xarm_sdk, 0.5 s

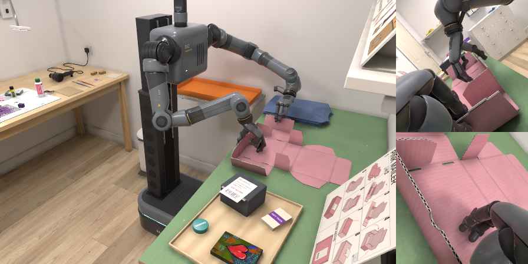R 487 -102 29, -21 -10 -97, 87 43 -23, 77, tips 17 1 124, 28 97 124, 6 93 124, -13 41 66. L 529 164 65, 2 -38 -92, -5 92 -38, 0, tips 16 -40 123, 24 -53 125, 6 -53 124, -13 -40 62. Base. Camera 904 -1203 741, -47 74 -49, 85 53 1
right.set_servo_cartesian([486.5, -102.1, 29.1, -166.4, -0.3, 116.2])
right.set_gripper_position(684)
right.move_thumb(17.1, 1.0, 123.7)
right.move_index(28.2, 97.0, 123.9)
right.move_middle(5.6, 92.5, 124.2)
right.move_ring(-13.2, 40.6, 65.6)
left.set_servo_cartesian([528.9, 164.1, 64.5, -157.6, 0.2, -176.7])
left.set_gripper_position(0)
left.move_thumb(16.3, -39.8, 123.0)
left.move_index(24.0, -52.8, 124.9)
left.move_middle(5.6, -53.4, 123.9)
left.move_ring(-13.2, -40.4, 62.3)
base.move(0.0, 0.0, 0.0)

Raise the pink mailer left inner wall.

right.set_servo_cartesian([482.1, -104.7, 16.4, -163.3, -0.1, 116.4])
right.set_gripper_position(661)
right.move_thumb(16.9, 2.3, 124.0)
right.move_index(27.2, 92.6, 124.9)
right.move_middle(5.6, 93.1, 124.3)
right.move_ring(-13.2, 40.6, 65.7)
left.set_servo_cartesian([532.7, 104.2, 112.8, -177.4, 0.1, -176.9])
left.move_thumb(21.8, -71.6, 106.6)
left.move_index(22.5, -34.6, 116.2)
left.move_middle(5.6, -39.4, 116.1)
left.move_ring(-13.2, -40.4, 58.9)
